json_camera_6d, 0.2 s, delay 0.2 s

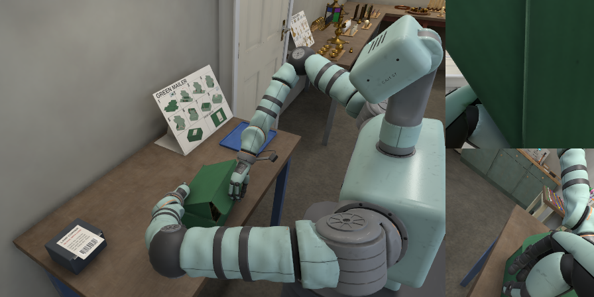R 57 158 969, 5 89 45, -65 37 -66, 10, tips 13 28 104, 18 50 106, 3 52 106. L -160 163 1030, -41 22 88, -59 68 -45, 22, tips 12 -22 104, 17 -57 105, 4 -57 105. Base. Camera 804, 0 -81 -58
{"right": {"position": [0.057, 0.158, 0.969], "rotation": [0.754, 0.261, -0.602, -0.655, 0.365, -0.662], "gripper": 0.010, "thumb": [0.013, 0.028, 0.104], "index": [0.018, 0.050, 0.106], "middle": [0.003, 0.052, 0.106]}, "left": {"position": [-0.160, 0.163, 1.030], "rotation": [0.698, 0.701, 0.147, -0.586, 0.677, -0.446], "gripper": 0.022, "thumb": [0.012, -0.022, 0.104], "index": [0.017, -0.057, 0.105], "middle": [0.004, -0.057, 0.105]}, "base": [0.000, 0.000, 0.000]}

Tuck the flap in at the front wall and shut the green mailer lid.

{"right": {"position": [0.042, 0.162, 0.979], "rotation": [0.759, 0.404, -0.511, -0.640, 0.319, -0.699], "gripper": 0.013, "thumb": [0.013, 0.028, 0.105], "index": [0.018, 0.050, 0.106], "middle": [0.002, 0.058, 0.107]}, "left": {"position": [-0.157, 0.166, 1.032], "rotation": [0.688, 0.711, 0.144, -0.595, 0.667, -0.448], "gripper": 0.024, "thumb": [0.013, -0.021, 0.104], "index": [0.020, -0.059, 0.106], "middle": [0.004, -0.056, 0.105]}, "base": [0.000, 0.000, 0.000]}
